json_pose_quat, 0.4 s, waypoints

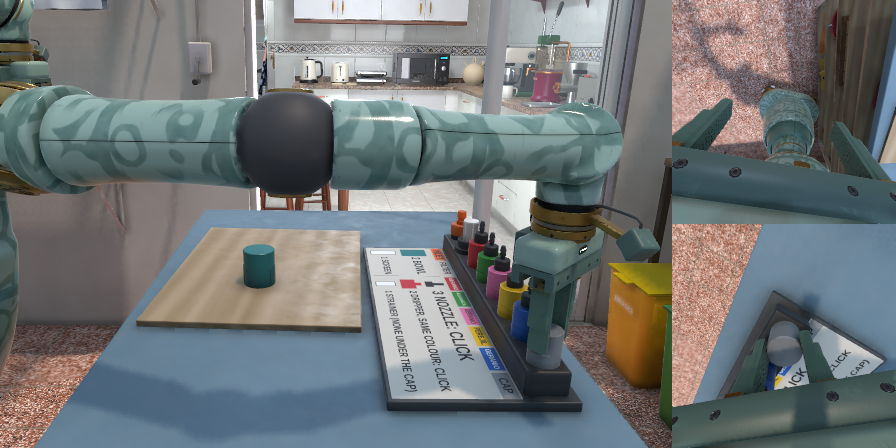R 243 -788 81, 2 0 -100, -89 46 -2, 35. L 439 133 230, 0 0 -100, 0 -100 0, 110. Base. Camera -382 -745 384, 91 30 -30, 32 -95 1
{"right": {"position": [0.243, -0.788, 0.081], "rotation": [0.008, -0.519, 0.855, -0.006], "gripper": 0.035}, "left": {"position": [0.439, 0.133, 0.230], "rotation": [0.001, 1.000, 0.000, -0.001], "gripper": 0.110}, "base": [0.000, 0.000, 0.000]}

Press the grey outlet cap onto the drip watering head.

{"right": {"position": [0.244, -0.788, 0.075], "rotation": [0.005, -0.522, 0.853, -0.001], "gripper": 0.026}, "left": {"position": [0.440, 0.130, 0.231], "rotation": [0.000, 1.000, 0.000, 0.000]}}
